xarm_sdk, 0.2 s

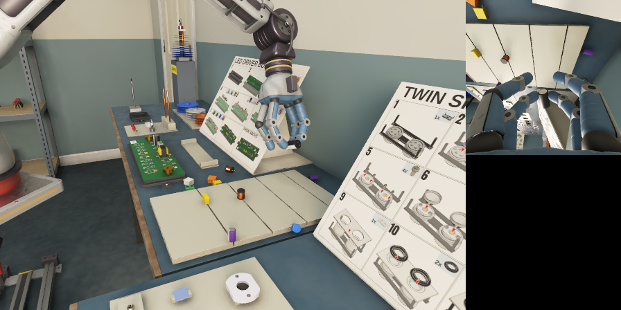R 592 -580 116, -36 -22 -91, 70 -70 -11, 31, tips 19 -24 146, 18 24 147, -18 15 147, -18 -15 147. Base. Camera -45 -692 339, 87 32 -37, 35 -94 0
arm.set_servo_cartesian([591.5, -580.5, 115.9, -173.2, 24.1, 47.7])
arm.set_gripper_position(212)
arm.move_thumb(18.7, -23.9, 146.4)
arm.move_index(18.4, 23.5, 146.7)
arm.move_middle(-18.4, 15.1, 146.8)
arm.move_ring(-18.4, -15.2, 147.1)
base.move(0.0, 0.0, 0.0)

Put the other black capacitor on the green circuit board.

arm.set_servo_cartesian([582.2, -580.1, 114.8, -161.4, 28.2, 69.0])
arm.set_gripper_position(210)
arm.move_thumb(18.7, -24.0, 146.4)
arm.move_index(18.4, 23.5, 146.8)
arm.move_middle(-18.4, 5.2, 143.7)
arm.move_ring(-18.4, -4.4, 142.5)
